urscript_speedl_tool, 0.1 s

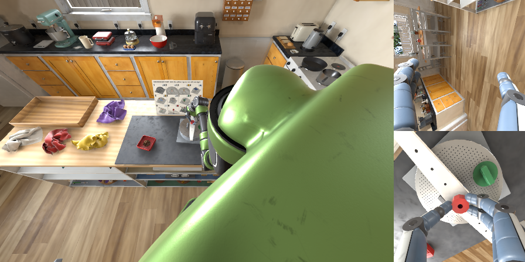R -33 781 619, 1 100 -1, 82 -1 -57, 21, tips 0 -19 145, 12 18 146, -12 19 146. L -544 656 -179, -82 57 9, 57 82 -6, 126, tips 0 75 145, 12 -74 147, -12 -74 147. Base. Head -54 56. Camera 922, 0 83 56, 100 0 0

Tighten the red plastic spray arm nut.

speedl(in_tool([0.005, -0.001, -0.010, 0.05, 0.03, 0.97]), a=5) # right
rq_move(245) # right
set_thumb([0.000, 0.010, 0.000]) # right
set_index([0.000, -0.018, -0.003]) # right
set_middle([0.000, 0.000, 0.000]) # right
speedl(in_tool([0.000, 0.000, 0.000, 0.00, 0.00, 0.00]), a=5) # left
rq_move(0) # left
set_thumb([0.000, 0.000, 0.000]) # left
set_index([0.000, 0.000, 0.000]) # left
set_middle([0.000, 0.000, 0.000]) # left
set_base([0.000, 0.000, 0.00])
set_head([0.00, 0.00])
